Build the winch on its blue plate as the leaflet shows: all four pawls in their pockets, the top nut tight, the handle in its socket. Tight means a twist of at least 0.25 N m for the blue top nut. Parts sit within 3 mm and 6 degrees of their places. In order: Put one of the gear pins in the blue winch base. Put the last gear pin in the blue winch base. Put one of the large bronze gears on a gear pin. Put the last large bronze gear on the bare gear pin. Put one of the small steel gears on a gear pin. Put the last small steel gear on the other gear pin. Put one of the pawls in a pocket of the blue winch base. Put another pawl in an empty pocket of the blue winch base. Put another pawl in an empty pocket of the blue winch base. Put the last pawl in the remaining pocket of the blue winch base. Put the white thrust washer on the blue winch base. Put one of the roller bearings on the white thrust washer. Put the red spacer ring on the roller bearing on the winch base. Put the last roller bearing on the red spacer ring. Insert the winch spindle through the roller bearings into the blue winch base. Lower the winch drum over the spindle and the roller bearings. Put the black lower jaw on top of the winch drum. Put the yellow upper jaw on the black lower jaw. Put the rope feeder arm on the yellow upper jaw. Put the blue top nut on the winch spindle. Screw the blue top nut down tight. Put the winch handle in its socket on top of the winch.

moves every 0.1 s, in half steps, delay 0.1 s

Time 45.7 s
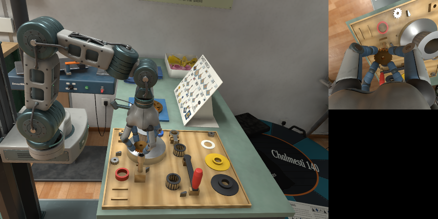C530 R491632420501600501583499556045t500468657i532500657m500531657r468500657e421549416

R500492614505492502500
R500496614504492500500
R500500614504492500500
R502502613504492500500
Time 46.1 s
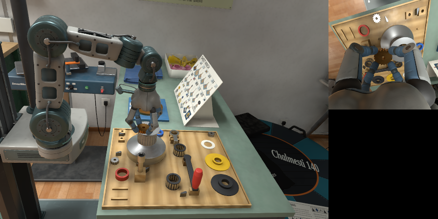C530 R491630447500600503579498561045t500468657i532500657m500531657r468500657e427549421

R502506613504492500500
R502510613506492499500
R502512613506492499500e546510539
R502512613504492500500e545512543
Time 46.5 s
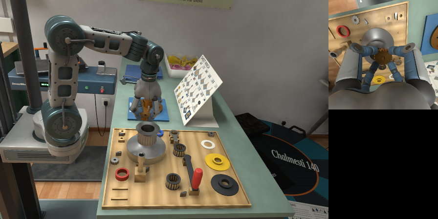C530 R492631467499600506576497565045t500468657i532500657m500531657r468500657e433549427

R500516609504492500500e544512551
R501518611506492499500e544512555
R501522611506492499500e541518558
R500526609506492499500e543516562
